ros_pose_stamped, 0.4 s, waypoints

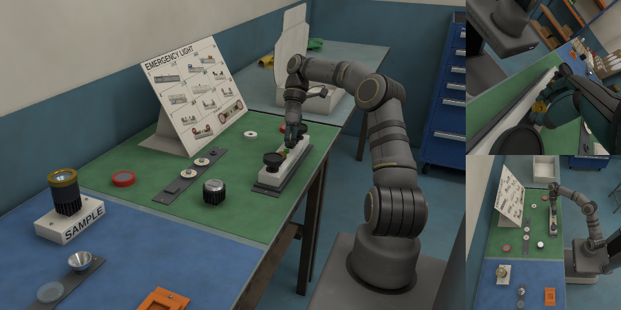R 367 -269 841, 0 0 -100, -11 99 0, 18, tips 15 23 104, 20 54 105, 5 54 104. Base. Camera 59 757 1357, 38 -80 -47, -90 -44 1
pose: {position: {x: 0.3672, y: -0.2692, z: 0.8412}, orientation: {x: 0.056, y: -0.998, z: 0.000, w: 0.002}}
gripper: {position: 0.0180}
thumb: {thumb_x: 0.0145, thumb_y: 0.0235, thumb_z: 0.1040}
index: {index_x: 0.0198, index_y: 0.0537, index_z: 0.1045}
middle: {middle_x: 0.0047, middle_y: 0.0544, middle_z: 0.1044}
base: {forward: 0.0000, left: 0.0000, turn_left: 0.000}

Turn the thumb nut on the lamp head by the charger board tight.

pose: {position: {x: 0.3694, y: -0.2663, z: 0.8424}, orientation: {x: -0.406, y: -0.914, z: 0.000, w: -0.002}}
gripper: {position: 0.0032}
thumb: {thumb_x: 0.0142, thumb_y: 0.0358, thumb_z: 0.1003}
index: {index_x: 0.0194, index_y: 0.0502, index_z: 0.1037}
middle: {middle_x: 0.0046, middle_y: 0.0497, middle_z: 0.1028}
base: {forward: -0.0001, left: 0.0000, turn_left: 0.000}
